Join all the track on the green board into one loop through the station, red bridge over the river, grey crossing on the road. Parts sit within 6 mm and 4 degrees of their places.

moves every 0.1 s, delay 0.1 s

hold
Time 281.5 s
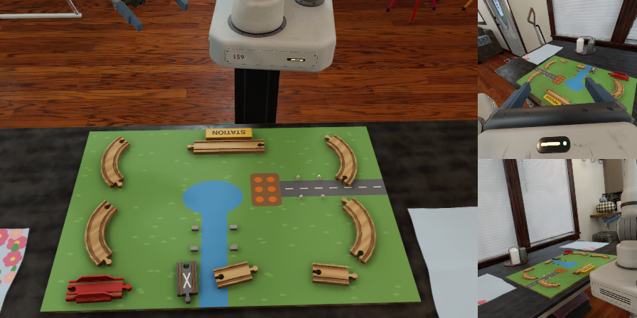C548 R451630470564531430425503433110e467538527

B503500500
B510500500
B515500500
B512500500
hold
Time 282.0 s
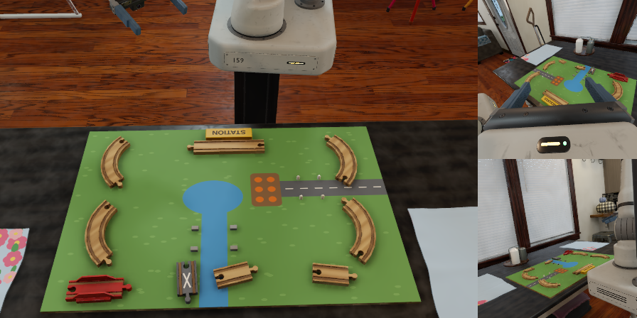C548 R450630465564532430426503433110e467538522

hold
hold
hold
hold
hold
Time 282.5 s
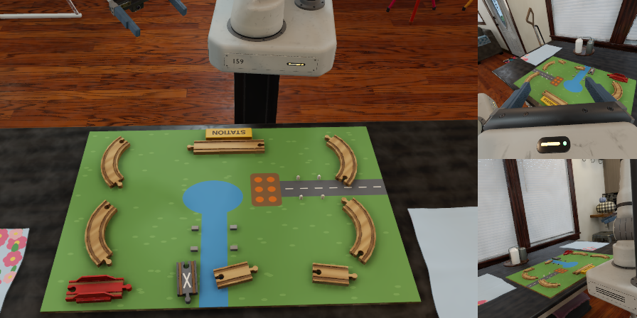C548 R450630465564531430426503433110e467538522

hold
hold
hold
R499502498502499499500
R497505495505498499500
R495508492508496498500
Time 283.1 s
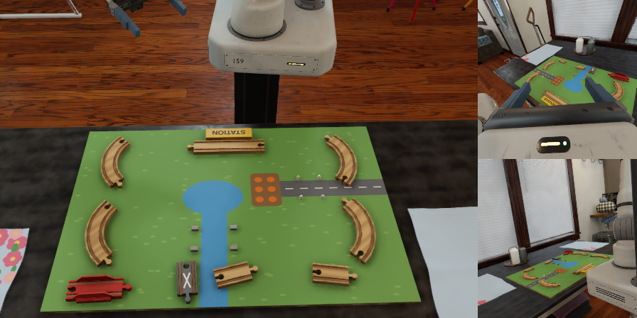C548 R450630464565532431426505433110e467538522

R494511489512494497500
R492515485515494497500
R490518480518493498500
R489521476521493499500
R488525471524494501500
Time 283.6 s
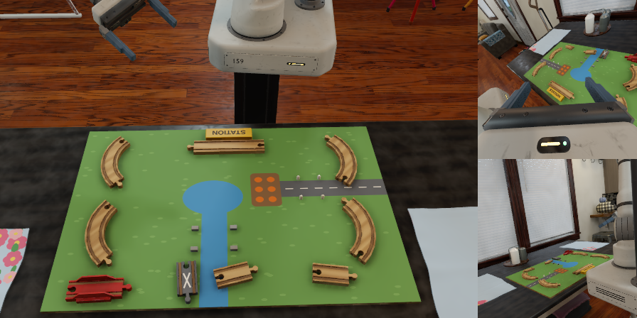C548 R446639455574548453436530429110e458544511

R488527465526494503500
R488529459527495506500
R489531454526497509500
R491532448525500513500
R494532443524502515500
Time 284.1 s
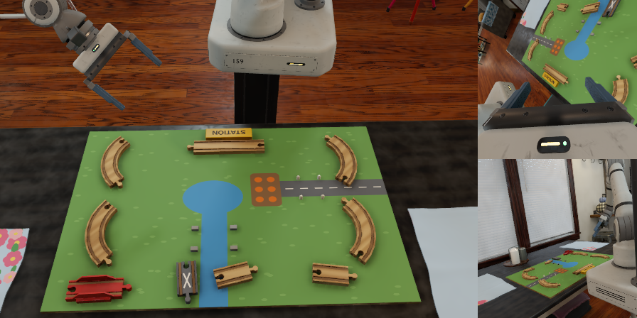C548 R440655432568572488435553445110e453555489

R499531438522503518500
R503530434518505520500
R509528432514506521500
R514526431510507521500
R519523432506508521500
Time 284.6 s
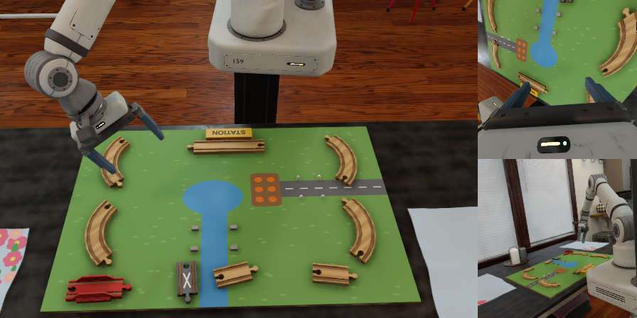C548 R443671397539592509414540467110e461573462

R524520436503509520500
R527516440500509518500
R528514445498508516500
R529511453496507513500
R527509461495507511500
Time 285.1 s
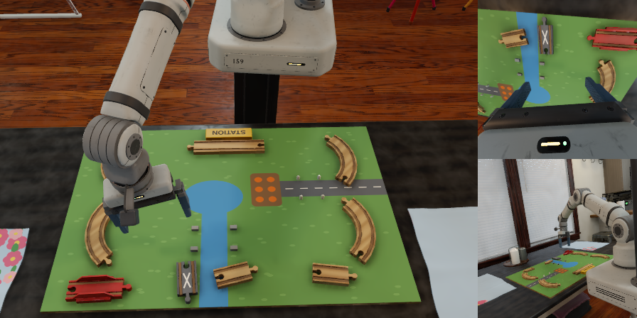C548 R456679369512599508403513480110e473585448

R523506469496506508500
R518504476496504506500
R513503484497502504500
R507500492498501502500
R502500498
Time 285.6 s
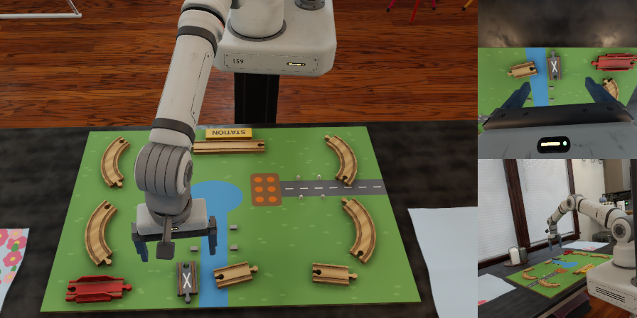C548 R467682355500600501401500488110e483593441

hold
hold
R501507500500500500460
R502515500500500500460
R502521499500500500460
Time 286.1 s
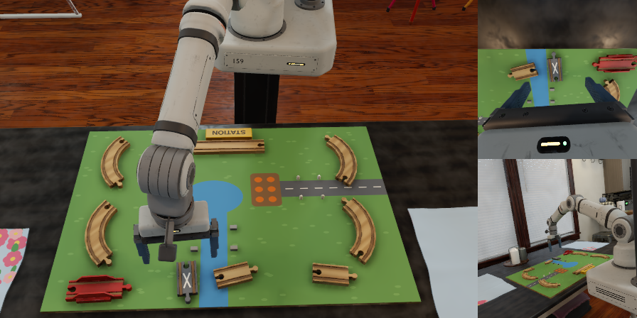C548 R467684355500600500401500488110e483594441

R502523499500500500460
R503527499500500500462
R503527499
R501523500
R500516500
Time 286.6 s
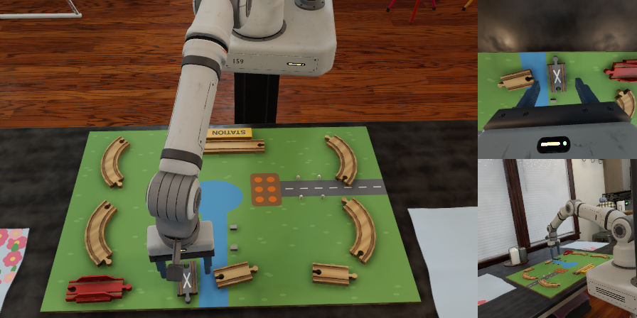C548 R468697354500600501401500488066e484601438

R500512500
R500508500500500500489
R500505500
R500503501
hold
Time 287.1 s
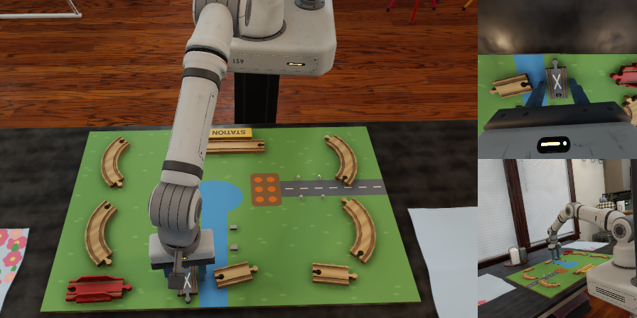C548 R468703354500600501401500488049e483605437

R500500500
hold
R500500500500500500479
hold
hold
hold
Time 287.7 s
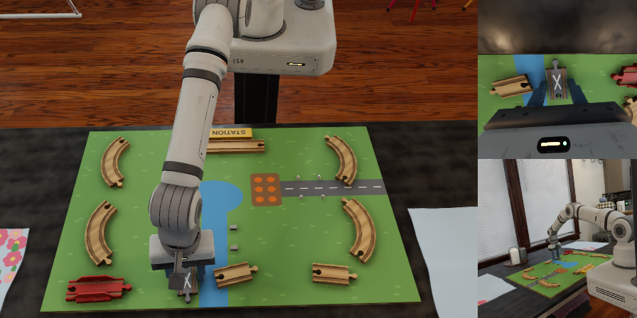C548 R468703354500600501401500488038e483606437

hold
hold
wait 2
R500491501
R500482501500499500500
R502477502499496500500
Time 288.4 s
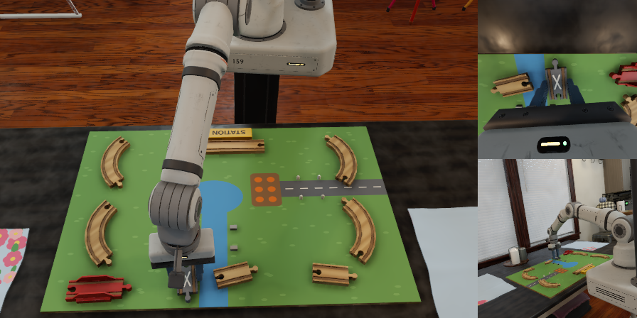C548 R468701354500600500401500488037e483605437

R505478505500493500500
R509482508500489500500
R512485510500485500500
R513489511500483500500
R514493512501482500500
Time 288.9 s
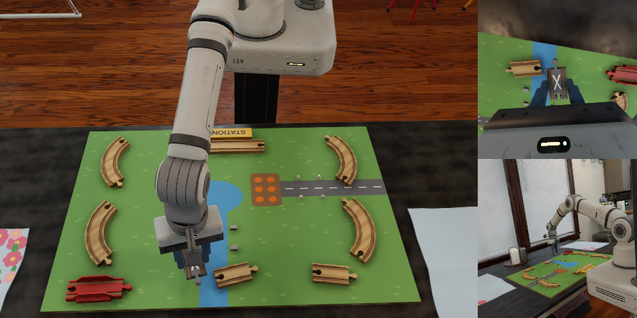C548 R472691358500600500405500469037e486594441

R514497512501482499500
R514499512501481499500
R514499513500481500500
R514500513500482500500
R514499512500482500500
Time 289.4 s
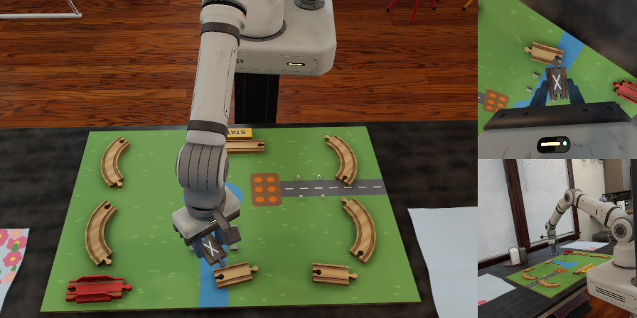C548 R480690365500600500421500438037e489585444

R514500512500481500500
R514499512500481500500
R514500513500482500500
R514500512500482500500
R515500512501481500500
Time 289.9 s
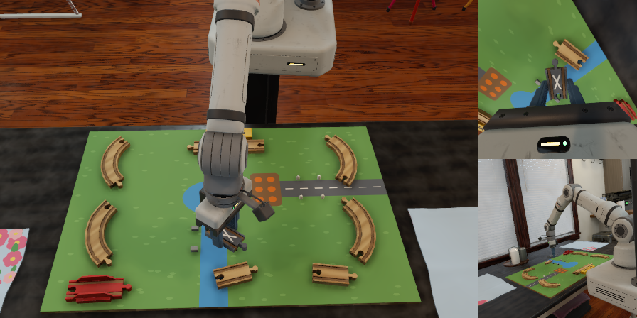C548 R487690372500600500447500415037e493579447

R514499512501481500500
R514499513500482500500
R514499513500482500500
R514499512500481500500
R514500512500481499500
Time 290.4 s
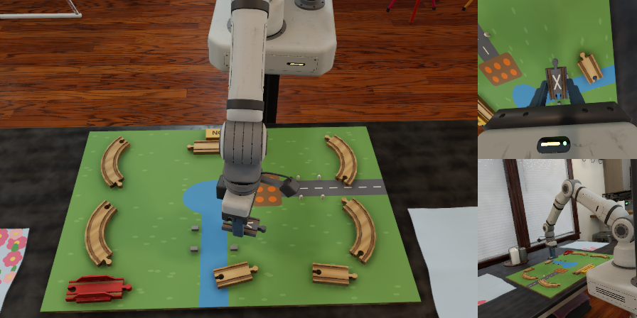C548 R495690379499600500483500402037e498573451

R514500512500482499500
R514499513500482500500
R514500512500481500500
R514500512501481500500
R515500512501482500500
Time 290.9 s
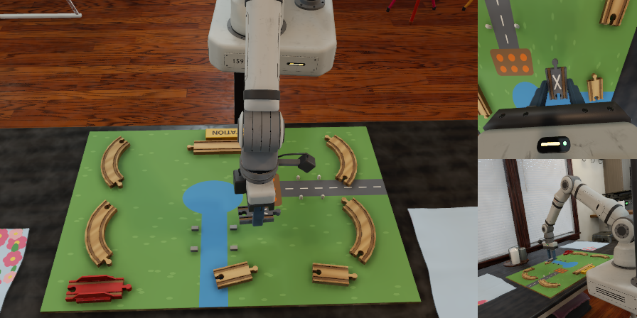C548 R502690385500600500514500401037e501569453

R515500513500482500500
R514499513500481500500
R514499512500481500500
R514500512500482500500
R514500512500482500500
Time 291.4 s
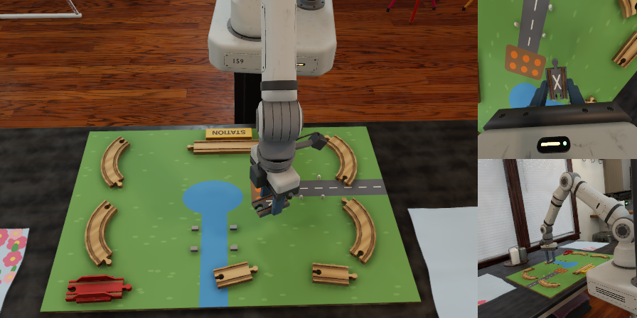C548 R510690392500600500550500413037e506565457

R514499512500481500500
R514499512500481500500
R514500513500482500500
R514500513500482500500
R514499512500481500500
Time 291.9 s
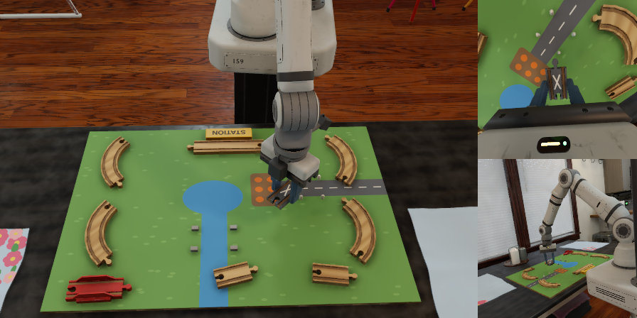C548 R518690399500600499577500436037e510562460

R514500512501481500500
R514500512501482500500
R514500512500482499500
R515500512500481499500
R514502513500481500500
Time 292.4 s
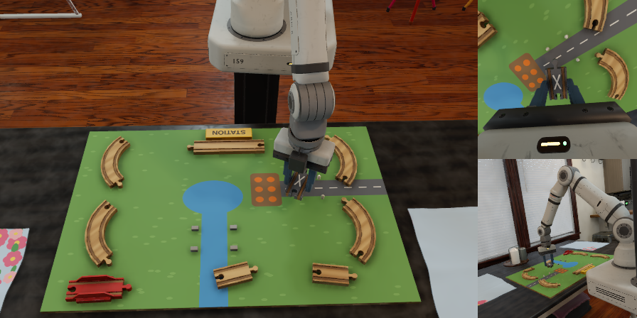C548 R525690405500600499593500463037e514560463

R514505512500482500500
R513509512500483500500
R512512511500484500500
R510514509500487500500
R508514507500490500500
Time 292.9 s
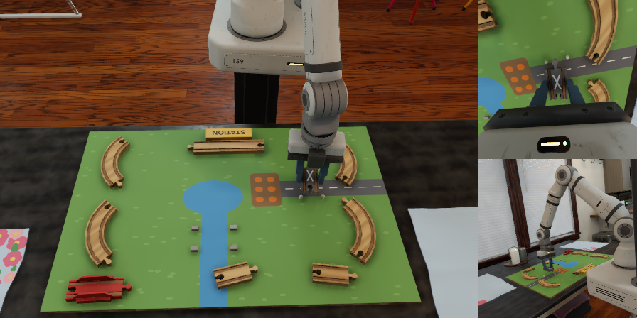C548 R532695412500600500600500496037e519560463

R505511504500493500500
R503508503500496500500
R501504501
hold
R500500500
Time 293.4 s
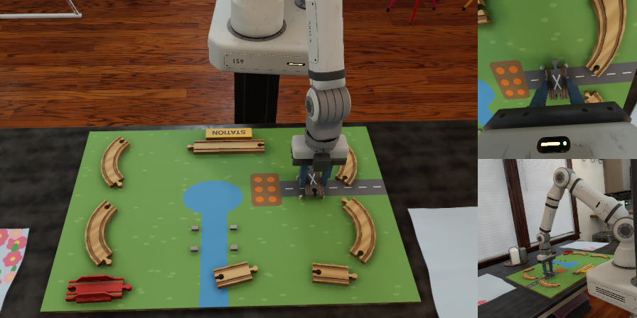C548 R534699413500600499600500503037e520562462

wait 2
R498500502
R497500503
R497500502
R499501501
hold
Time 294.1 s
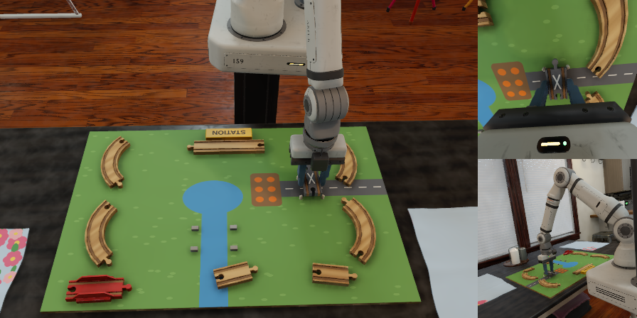C548 R533699413500600499600500503037e520562462

R500502500
R500502500
R500503500
R500504500
R500506500
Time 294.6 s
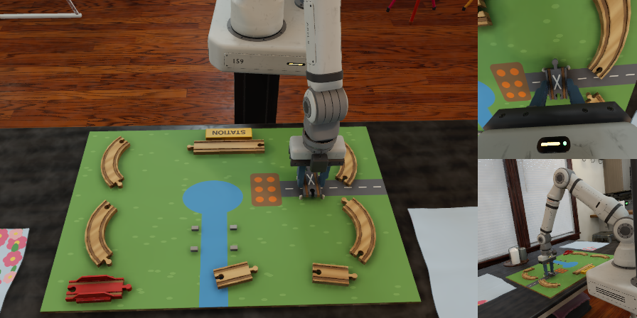C548 R533701414500600499600500503037e520563461

R500506500
R500505500
hold
hold
R500500501500500499515
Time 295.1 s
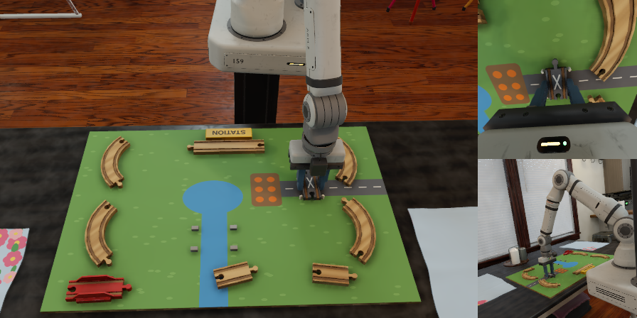C548 R533703413500600499600500503037e520565460

hold
hold
hold
hold
R500500500
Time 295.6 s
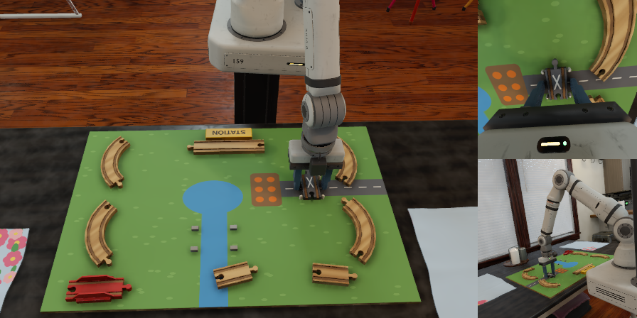C548 R533703414501600499600499503052e520564460

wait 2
R500492499499500500508
R501483499497499500500
R504480497495499498500
R508481493492498497500
R512484488489497496500
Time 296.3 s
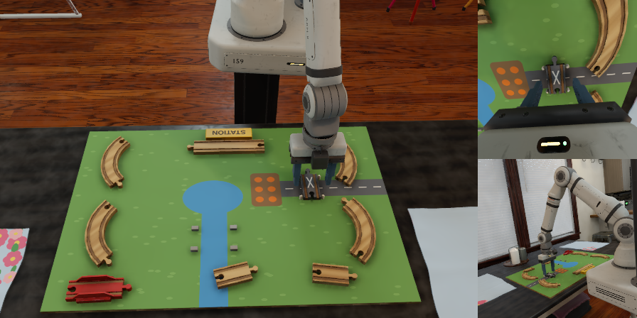C548 R534697412503600494600497504060e519559465

R516486485487496495500
R518490483485495496500
R520493481485495497500
R521496481485495498500
R520498481484495498500
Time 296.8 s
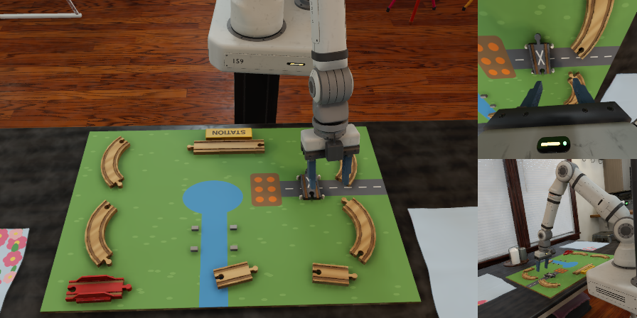C548 R543691404511595470599493514060e522557468

R521500482484495498500
R521502482485495498500
R520505483487496499500
R518507484488496500500
R514509487490497501500
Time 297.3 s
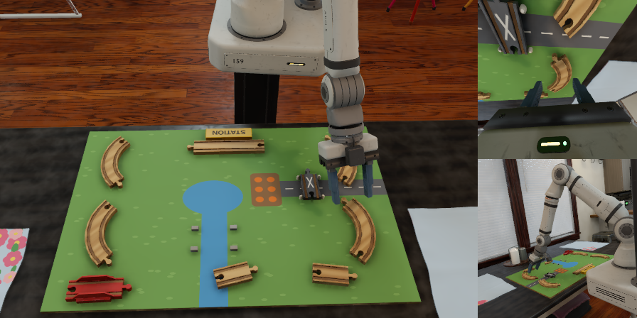C548 R554692394517583447597495524060e528562465

R511510491493498501500
R507507494495499501500
R504505496
hold
hold
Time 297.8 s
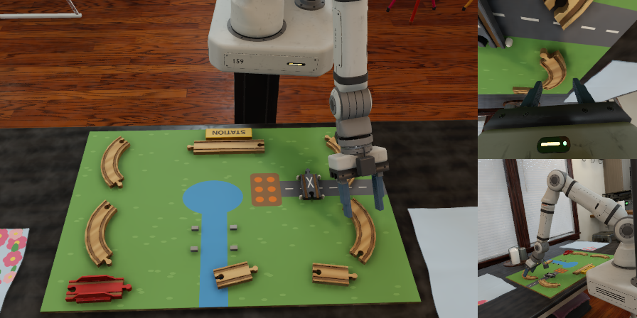C548 R558696390517578440596499527060e532566462

hold
R501505501499499500500
R501510501
R501512500
R500510500500500499488
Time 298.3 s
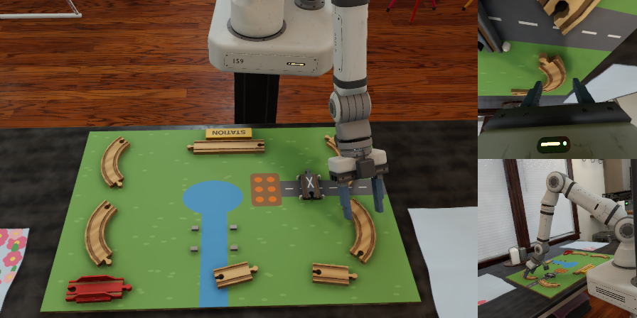C548 R558698390518577439596500527060e533568461

R500507501
R500504500
hold
hold
R499500500500500500480
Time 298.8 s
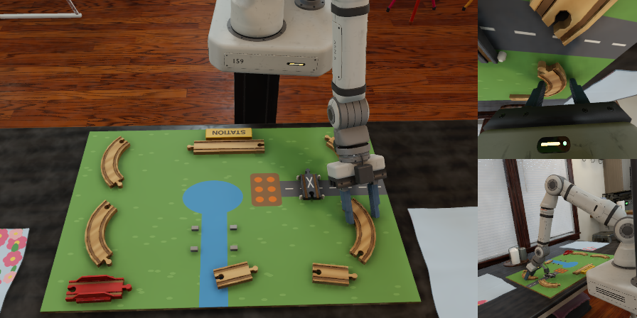C548 R558702390518577439596499527048e533571459

hold
hold
hold
hold
hold
R500490501
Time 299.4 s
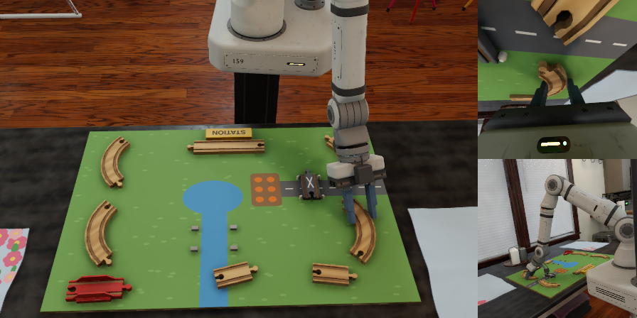C548 R558702390518577439596499527037e533571458

R500481501500499500500
R497477504500498500500
R493479509500496500500
R489482515500493500500
R484485521500490500500
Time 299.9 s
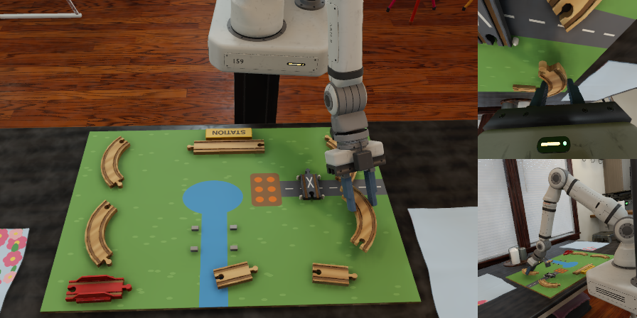C548 R556692394522577440594499534037e528562465

R479490527500487500500
R475494532500485500500
R474497536500483500500
R473499538500482500500
R472500538500482500500
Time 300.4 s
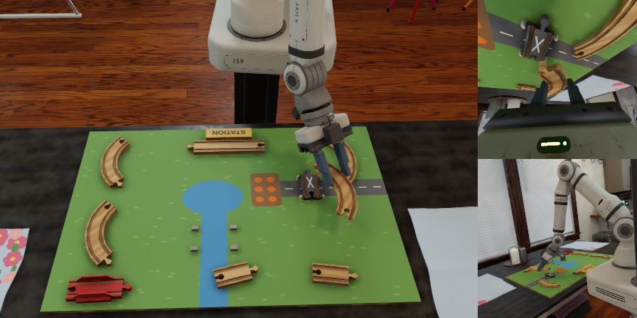C548 R544689409536577448583499556037e518556468

R472501538500482500500
R472503538500482500500
R472506539500482500500
R473510537500483500500
R475513533501485500500
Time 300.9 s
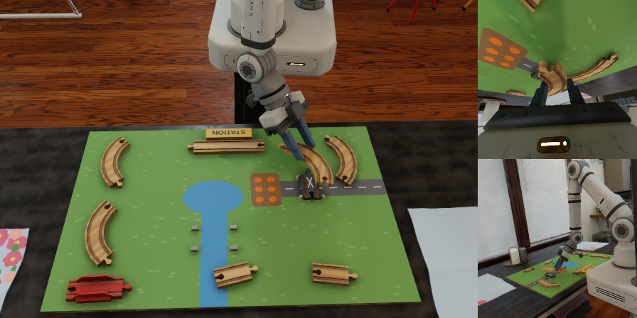C548 R529690430551577462560499580037e501554469

R480514527501488501500
R485515522500490501500
R490512514500493500500
R494509508500496500500
R497504504
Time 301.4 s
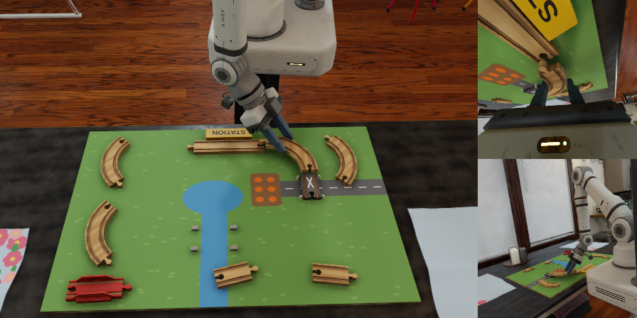C548 R520697441558577472544499590037e488559464

hold
hold
hold
R500502499
R501503499
R501504500
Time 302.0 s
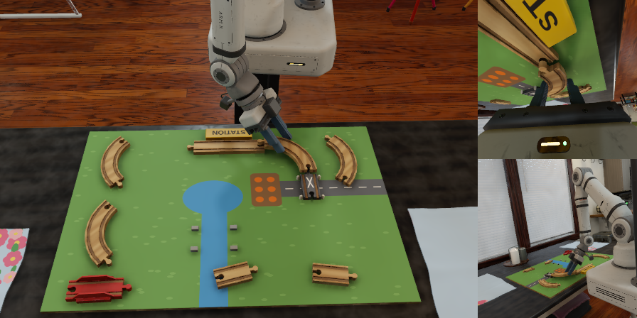C548 R520698442557577473544499590037e487560463

R500503500
R500504500
R500506500
R500506500
R500505500
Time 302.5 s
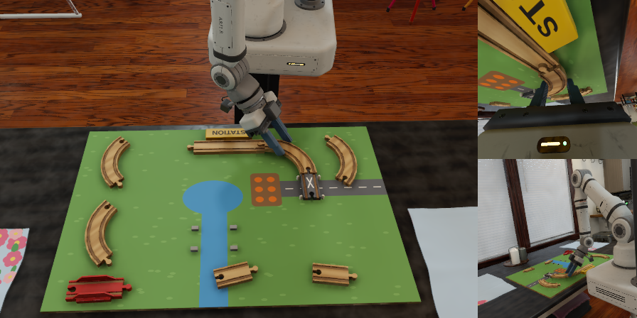C548 R520701442557577473544499590037e486563461

hold
hold
hold
R500501500500500500515
hold
hold
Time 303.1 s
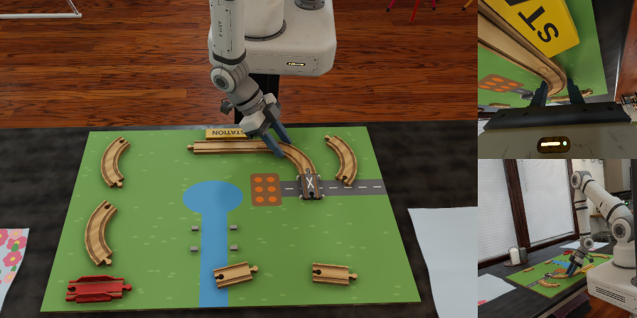C548 R520702442558577473544499590043e486564460

hold
hold
hold
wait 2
R500491500500500500507
R500483500
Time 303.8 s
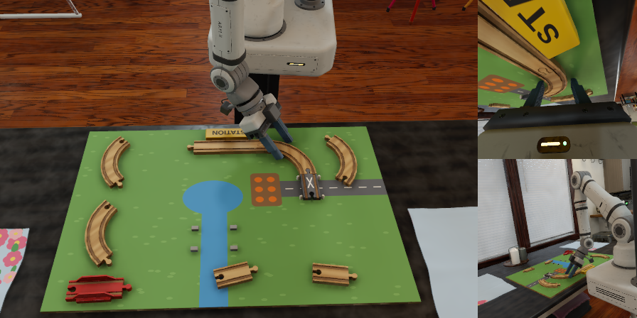C548 R520701442558577473544499590052e486563461

R503479499501503502500
R507481497502506504500
R512484495504509506500
R515487495505512508500
R518491495505515508500
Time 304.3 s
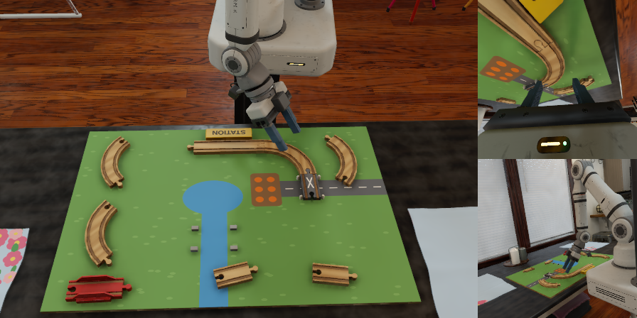C548 R523692440549582470553499585059e494553470

R520495495505516508500
R522498494505517506500
R524499494504518504500
R524500496502518501500
R524500497500517500500
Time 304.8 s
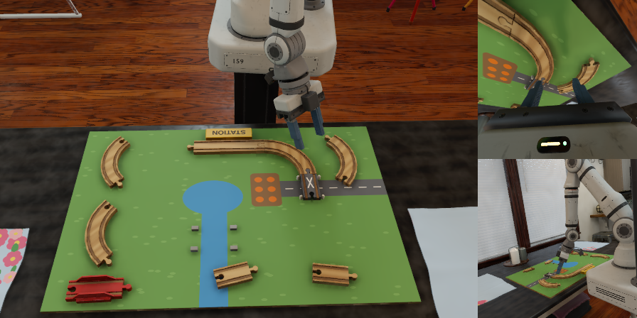C548 R535690438529589466577499564059e511548478

R524500497498517498500
R524500497495516497500
R523501497492516496500
R523502497491516496500
R521505498490515497500
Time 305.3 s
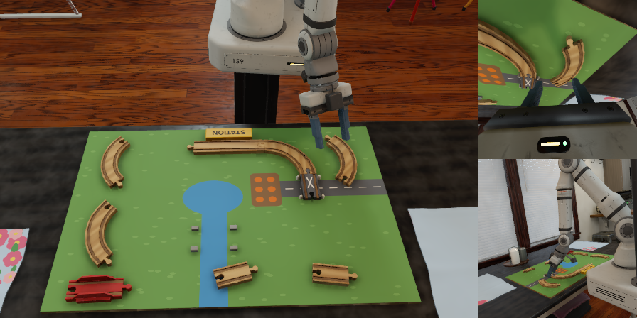C548 R548691436521585451592499538059e526549480

R519507499490514497500
R515509500492511497500
R511509500493508498500
R507508500495505499500
R504506500497503500500
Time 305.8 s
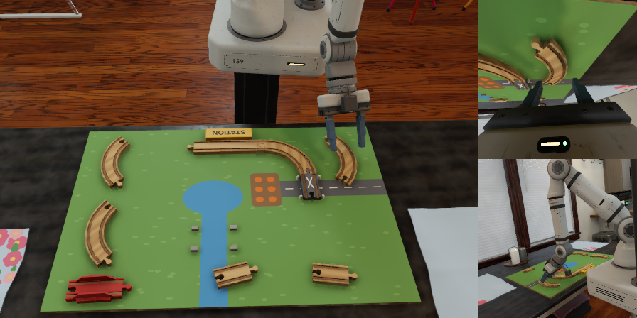C548 R556695436513575435598500519059e543557478

hold
hold
hold
R500505500
R500511500500500499500
